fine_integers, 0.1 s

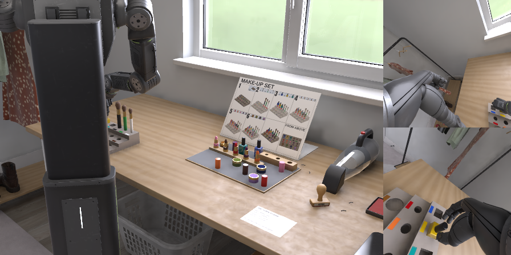R 566 -43 869, -2 -1 -100, 89 46 -2, 27, tips 13 19 105, 20 59 106, 5 59 105, -9 34 53, -18 33 48. L 548 32 1351, 0 0 -100, -100 0 0, 81, tips 13 10 103, 18 -89 104, 3 -90 105, -11 -90 102, -24 -88 86. Base. Camera -1330 -223 1511, 92 -12 -36, -13 -99 0
56625,-4345,86879,-16291,-26772,303,2731,1278,1937,10495,2013,5925,10569,491,5931,10525,-862,3431,5312,-1811,3303,4786,54771,3246,135131,22202,-22216,-41,8060,1267,1035,10330,1773,-8903,10426,334,-8952,10525,-1053,-9010,10210,-2365,-8787,8574,0,0,0

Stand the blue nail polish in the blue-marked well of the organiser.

56448,-5916,91189,-16644,-26536,280,2756,1269,1963,10494,2010,5931,10567,488,5937,10522,-863,3432,5485,-1838,3310,4815,54755,3213,135144,22205,-22215,-55,8060,1267,1035,10330,1773,-8903,10426,334,-8952,10525,-1053,-9010,10210,-2365,-8787,8574,11,28,-3
